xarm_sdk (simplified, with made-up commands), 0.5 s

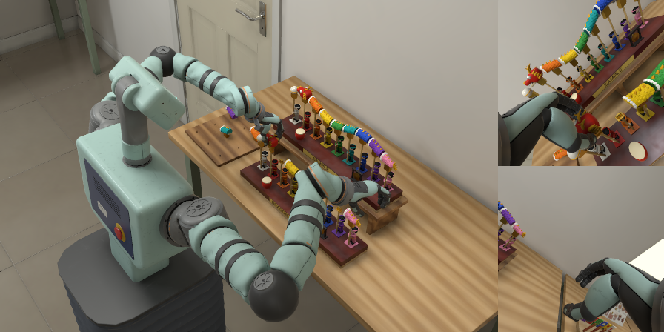R 399 -402 362, 32 -12 -94, 88 -32 34, 39, tips 12 14 104, 20 65 105, 6 65 105. L 503 99 188, -2 -3 -100, -100 -1 2, 27, tips 13 -20 104, 20 -60 105, 6 -59 105. Base. Camera -403 -1031 1381, 44 60 -67, 80 -60 -2
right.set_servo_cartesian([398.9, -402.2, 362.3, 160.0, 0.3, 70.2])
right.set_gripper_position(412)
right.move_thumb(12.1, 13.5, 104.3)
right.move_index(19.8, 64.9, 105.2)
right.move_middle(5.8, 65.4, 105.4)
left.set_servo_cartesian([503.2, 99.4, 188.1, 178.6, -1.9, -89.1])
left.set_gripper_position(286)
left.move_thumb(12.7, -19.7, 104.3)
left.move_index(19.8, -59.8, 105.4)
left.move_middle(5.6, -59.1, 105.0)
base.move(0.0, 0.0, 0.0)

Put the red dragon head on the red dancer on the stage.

right.set_servo_cartesian([398.8, -402.4, 362.2, 160.0, 0.3, 70.2])
right.set_gripper_position(416)
right.move_thumb(12.2, 13.3, 104.3)
right.move_index(19.8, 65.1, 105.2)
right.move_middle(5.8, 65.5, 105.4)
left.set_servo_cartesian([503.0, 99.3, 180.5, 178.7, -1.9, -89.1])
left.set_gripper_position(128)
left.move_thumb(14.1, -29.8, 102.2)
left.move_index(19.1, -53.8, 104.3)
left.move_middle(5.5, -55.1, 103.9)
base.move(-0.1, 0.1, 0.0)
